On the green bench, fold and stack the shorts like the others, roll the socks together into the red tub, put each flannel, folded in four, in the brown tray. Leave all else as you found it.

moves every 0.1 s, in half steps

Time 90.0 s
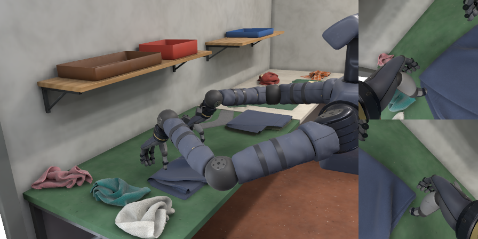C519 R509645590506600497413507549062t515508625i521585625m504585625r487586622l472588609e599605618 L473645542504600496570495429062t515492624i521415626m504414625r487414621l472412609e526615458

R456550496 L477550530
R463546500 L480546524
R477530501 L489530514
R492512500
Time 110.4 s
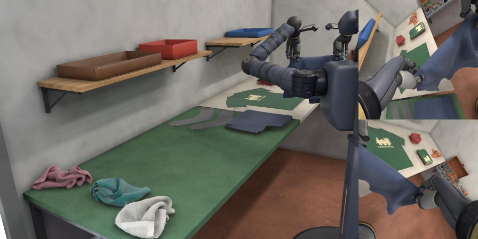C519 R703583712500600494503506600000t523545621i520561627m506555625r488550622l472551609e776559666 L650584719498600494469494405000t524453621i522437627m503445625r488450622l472448609e581579669

B499500585
R497498493 Lt498467479 B500500585
B501500585
B501501585
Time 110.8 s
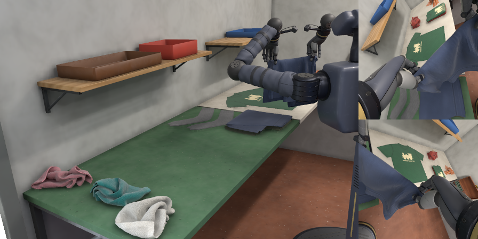C519 R670582712502600495478506597000t523545621i520561627m506555625r488550622l472551609e752559687 L617583705500600494495494400000t524453621i522437627m506444626r488451622l472449609e563579640

B501501585
Li497533485 B501501584
B500501582
B500501579
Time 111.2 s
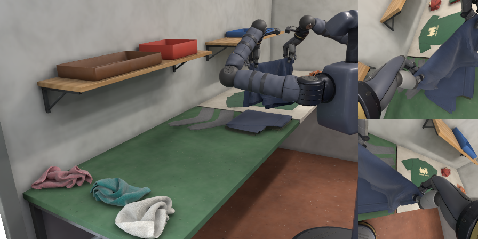C519 R638582705503600495454506589000t524545621i520561627m506555625r488549622l472551609e724559701 L588583685502600495519494402000t524454621i521438627m506444626r488451622l472449609e552579609

B500501576
B500501572
B499501567
B500501561
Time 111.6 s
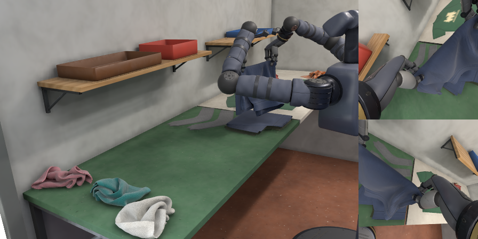C519 R613583692504600496436506577000t524545621i520561627m506555625r488549622l472551609e698559707 L569583662503600495540494409000t523454621i521438627m506444626r488451622l472449609e550579580

B500501556
B500501549
R504500499 L504500499 B499501543
B499501536
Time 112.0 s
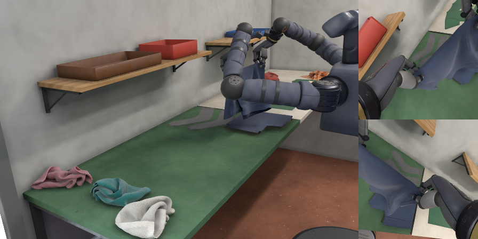C519 R597582681505600497426506567000t524545621i520561627m506555625r488549621l472551609e679559708 L558583644503600496553494416000t523454621i521438627m506444626r488451622l472449609e552579560

B500501529
R505500497 L506498499 B500501521
R504500499500502500500 B499502512
L500502500500502500500 B499502508
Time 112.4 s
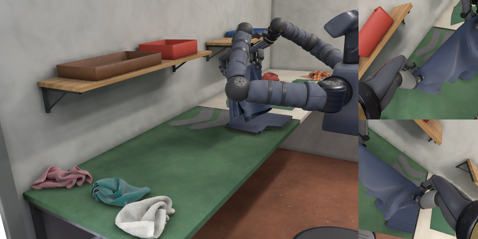C519 R593582676504600497422505562000t524545621i520561627m506554625r488549621l472551609e671559707 L556583637503600495558494419000t523454621i521438627m506444626r488451622l472449609e553580552

R492502492
hold
hold
hold
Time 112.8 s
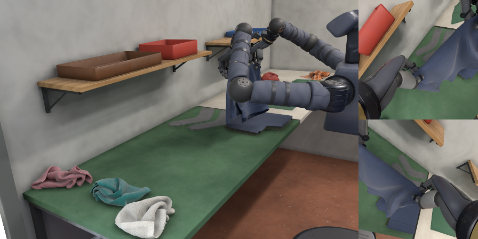C519 R591582674505600497421506562000t524545621i520561627m506554625r488549621l472551609e667559705 L555583635504600496559494419000t523454621i521438627m506444626r488451622l472449609e554581549

hold
hold
hold
hold
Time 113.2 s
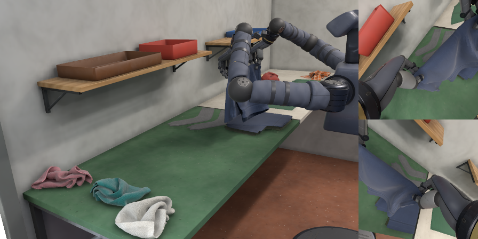C519 R592583675505600497422506562000t524545621i520561627m506554625r488549621l472551609e668559706 L555583636503600496558494419000t523454621i521438627m506444626r488451622l472449609e554581550

hold
L501502496 B500500500
R503500497
hold
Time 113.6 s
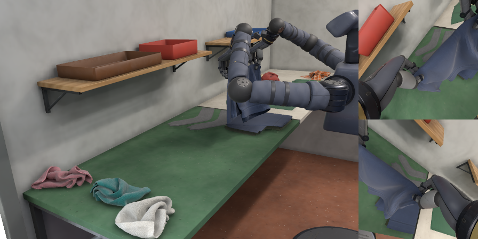C519 R591583675505600497422506562000t524545621i520561627m506554625r488549621l472551609e668559706 L555583636503600496558494419000t523454621i521438627m506444626r488451622l472449609e554581550

hold
hold
hold
hold
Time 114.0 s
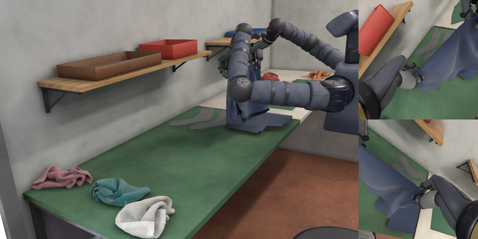C519 R591583675505600497422506562000t524545621i520561627m506554625r488549621l472551609e668559706 L555583636503600496558494419000t523454621i521438627m506444626r488451622l472449609e554581550

hold
R501500496
hold
hold
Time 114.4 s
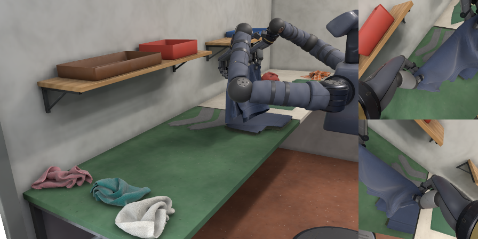C519 R591583675505600497422506562000t524545621i520561627m506554625r488549621l472551609e668559706 L555583636503600496558494419000t523454621i521438627m506444626r488451622l472449609e554581550

hold
hold
hold
hold
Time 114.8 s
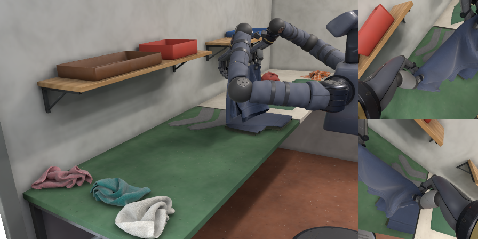C519 R591583675505600497422506562000t524545621i520561627m506554625r488549621l472551609e668559706 L555583636503600496558494419000t523454621i521438627m506444626r488451622l472449609e554581550

hold
hold
hold
hold
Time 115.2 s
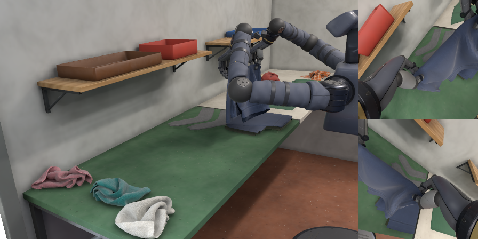C519 R591583675505600497422506562000t524545621i520561627m506554625r488549621l472551609e668559706 L555583636503600496558494419000t523454621i521438627m506444626r488451622l472449609e554581550

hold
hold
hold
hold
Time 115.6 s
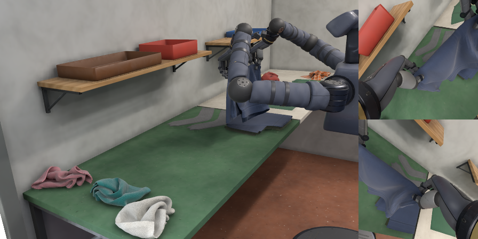C519 R591583675505600497422506562000t524545621i520561627m506554625r488549621l472551609e668559706 L555583636503600496558494419000t523454621i521438627m506444626r488451622l472449609e554581550

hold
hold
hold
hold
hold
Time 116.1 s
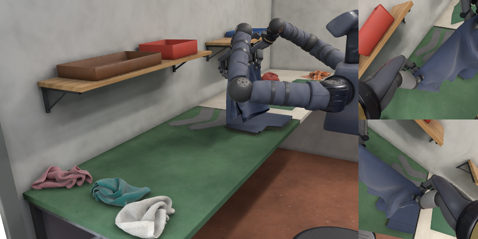C519 R591583675505600497422506562000t524545621i520561627m506554625r488549621l472551609e668559706 L555583636503600496558494419000t523454621i521438627m506444626r488451622l472449609e554581550

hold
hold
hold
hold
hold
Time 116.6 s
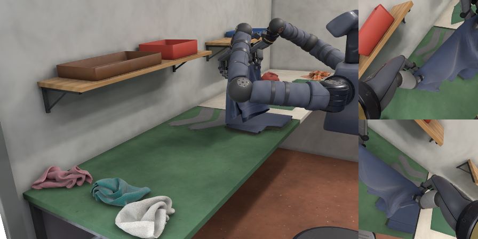C519 R591583675505600497422506562000t524545621i520561627m506554625r488549621l472551609e668559706 L555583636503600496558494419000t523454621i521438627m506444626r488451622l472449609e554581550

R513500505500498500500 L518500502500498500500
R526500514500496500500 L535500508500496500500e504478536
R535500518500496500500 L544500512500494500500e507468534
R537498518500496500500 L547498510e507470534
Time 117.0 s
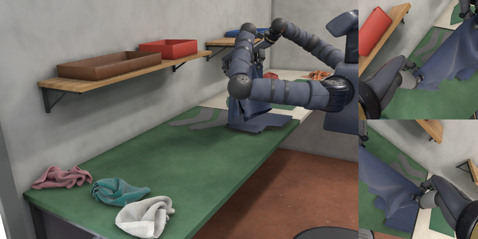C519 R596583678505600497420506560000t524545621i520561627m506554625r488549621l472551609e673560708 L560583638504600496560494420000t523454621i521438627m506444626r488451622l472449609e554578551

R537498517500494500500 L549500509500494500500e508470539
R538500515500494500500 L549502509500494500500e511464543
R542502515500494500500 L551502511500494500500e510470545
R545502518500492500500 L555500512502494500500e514464548
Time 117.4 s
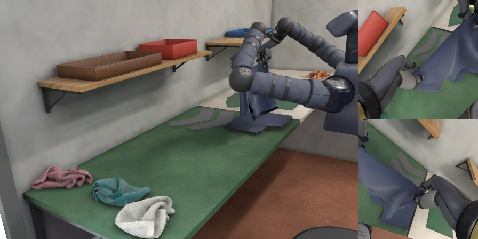C519 R604583683505600497418505557000t525545621i520561627m506554625r488549621l472551609e681563713 L571583641504600496564494423000t523454621i521438627m506444626r488451622l472449609e555572555

R549502519500492500500 L559500513500492500500e516458547
R553500518500492500500 L561500512500492500500e519460553
R554500516500492500500 L561502510500492500500e523454552
R554502514500494500500 L561502510500492500500e526454551
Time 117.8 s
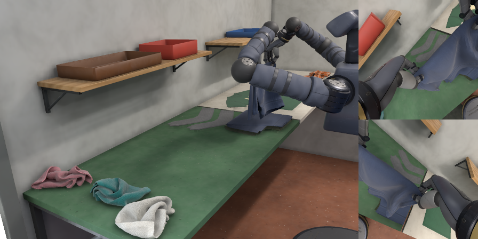C519 R615583688504600497414505552000t525546621i520561627m506554625r488549621l472551609e693566716 L583584645503600496568495427000t523454621i521438627m506444626r488451622l472449609e558563560

R552504514500494500500 L561502510e524466557
R553506512 L559504509502496500500e523476561
R551510509 L556510506e525472553
R552516507 L554518506e527468545
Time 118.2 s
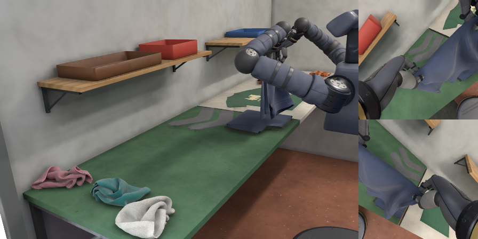C519 R626585691504600498413505549000t525546621i520561627m506554625r488549621l472551609e705570718 L596585648503600496570495429000t523454621i521438627m506444626r488451622l472449609e562557566

R548520505 L551520503m499514493e525476545
R547522502 L547522502
R543522499 L543524501
R541522499 L541526501
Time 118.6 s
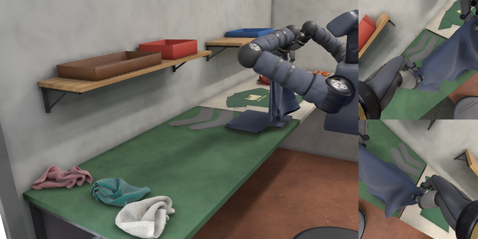C519 R636590693504600498413505549000t525546621i520561627m506554625r488549621l472551609e716574718 L606589649503600497570496429000t522454621i521438627m504444626r488451622l472449609e566553572

R539522499 L537524500
R535520498 L535522500
R521512497 L523514497
hold
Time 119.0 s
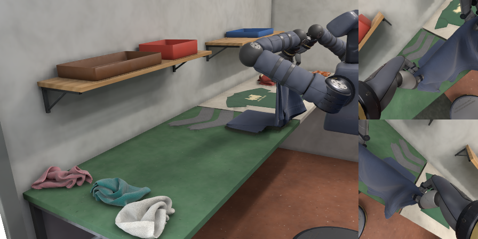C519 R643594694504600498413505549000t525546621i520561627m506554625r488549621l472551609e725578717 L613594650503600496570495429000t522454621i521438627m504444626r488451622l472449609e568553577

hold
hold
hold
hold
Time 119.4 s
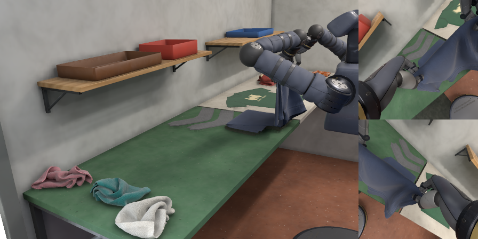C519 R643594694504600498413505549000t525546621i520561627m506554625r488549621l472551609e724578717 L613594650503600497570495429000t522454621i521438627m504444626r488451622l472449609e567553577

R500498492
R500498490 L501498494
R500498492 L504498493
hold
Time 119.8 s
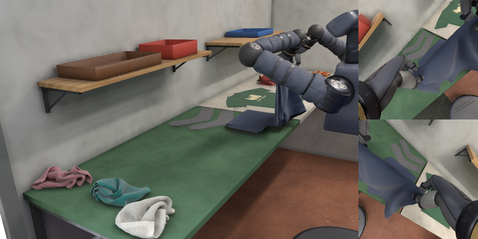C519 R643594693504600498413505549000t525546621i520561627m506554625r488549621l472551609e724578717 L613594650503600497570495429000t522454621i521438627m504444626r488451622l472449609e568553577

hold
hold
hold
hold
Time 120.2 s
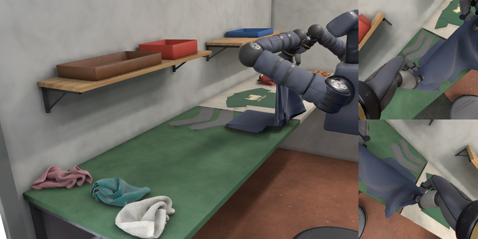C519 R643594693504600498413505549000t525546621i520561627m506554625r488549621l472551609e724578717 L613594650503600497570495429000t522454621i521438627m504444626r488451622l472449609e568553577

hold
hold
hold
hold
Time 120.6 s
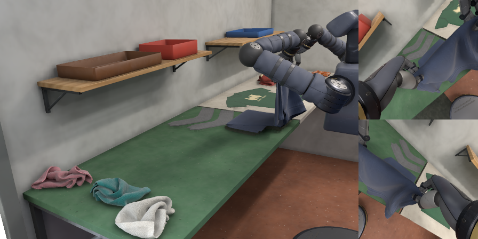C519 R643594693504600498413505549000t525546621i520561627m506554625r488549621l472551609e724578717 L613594650503600497570495429000t522454621i521438627m504444626r488451622l472449609e567553577

hold
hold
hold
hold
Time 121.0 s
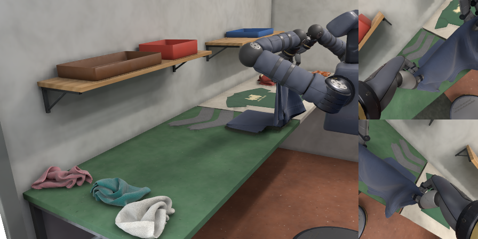C519 R643594693504600498413505549000t525546621i520561627m506554625r488549621l472551609e724578717 L613594650503600497570495429000t522454621i521438627m504444626r488451622l472449609e567553577

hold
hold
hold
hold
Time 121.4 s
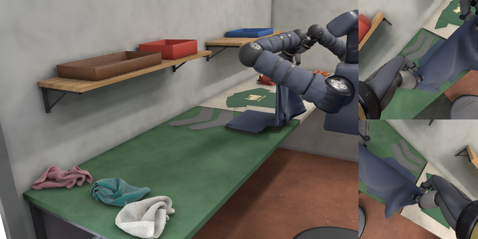C519 R643594693504600498413505549000t525546621i520561627m506554625r488549621l472551609e724578717 L613594650503600497570495429000t522454621i521438627m504444626r488451622l472449609e567553577

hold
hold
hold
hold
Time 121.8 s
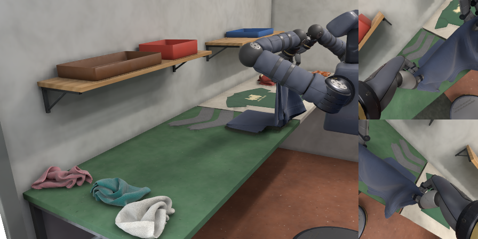C519 R643594693504600498413505549000t525546621i520561627m506554625r488549621l472551609e724578717 L613594650503600497570495429000t522454621i521438627m504444626r488451622l472449609e567553577

R492502500 L491504502
R484506509 L483508511
R479512512500498498500 L479512514498500498500
R479512512 L477514511
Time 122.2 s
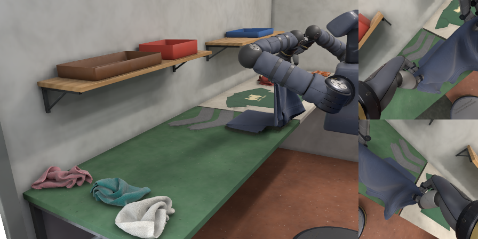C519 R640595695505600498413505549000t525546621i520561627m506554625r488549621l472551609e722578718 L610595652504600496570494429000t522454621i521438627m504444626r488451622l472449609e567555577

R479512510 L479514510
R482514506 L482516508
R482518506 L484518509
R482522506 L484522509
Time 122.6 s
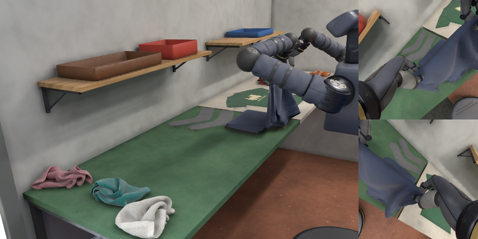C519 R636598698505600498413506549000t525546621i520561627m506554625r488549621l472551609e721580718 L605598655504600496570494429000t522454621i521438627m504444626r488451622l472449609e565558577

R482526506 L484526507
R482526506 L482528506
R482528508 L482530508
R480528508 L482530508
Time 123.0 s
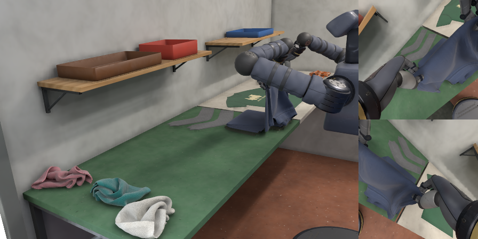C519 R632604701505600498413506549000t525546621i520561627m506554625r488549621l472551609e719582719 L602604657504600495570494429000t522454621i521438627m504444626r488451622l472449609e563562577

R479528510 L479528510
R479528510 L477530511e502514519
R477530511 L477530511
R475530511 L477530511
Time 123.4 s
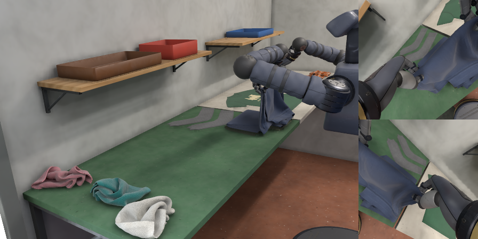C519 R627610704505600498413506549000t525546621i520561627m506554625r488549621l472551609e717584719 L597610661504600496570494429000t522454621i521438627m504444626r488451622l472449609e562565577

R475532511e500512502 L477532513
R475530513e496512501 L475532513
R475530513e498512502 L475532513
R475532513 L473532512
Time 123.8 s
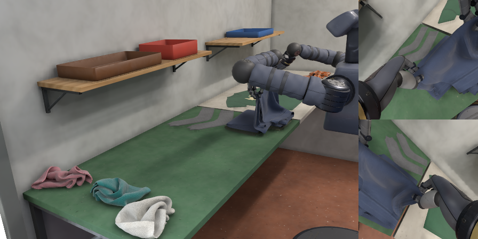C519 R622617707505600497413506549000t525546621i520561627m506554625r488549621l472551609e715586720 L591617664504600495570494429000t522454621i521438627m504444626r488451622l472449609e561570577

R472530514 L473532512
R472532514 L472532514
R472532514 L474532515
R475532513 L474532515
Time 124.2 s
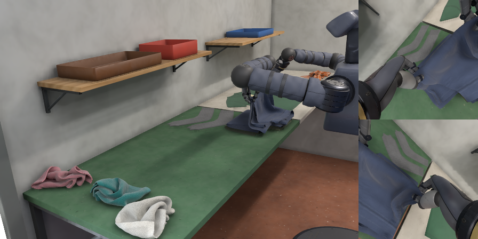C519 R616624711505600498413506549000t525546621i520561627m506554625r488549621l472551609e711588721 L585624668504600495570494429000t522454621i521438627m504444626r488451622l472449609e560574578

R475532513 L475532513
R475530513 L475532513
R475530513 L475530513
R475530513 L475530513
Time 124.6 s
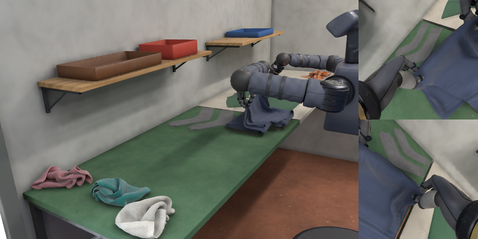C519 R610631715505600498413506549000t525546621i520561627m506554625r488549621l472551609e707591721 L580631672504600496570494429000t522454621i521438627m504444626r488451622l472449609e560579579

R475530513 L475530513
R477528511 L477528511e511514531
R477526511 L477528509e510512527
R479526510 L479526510
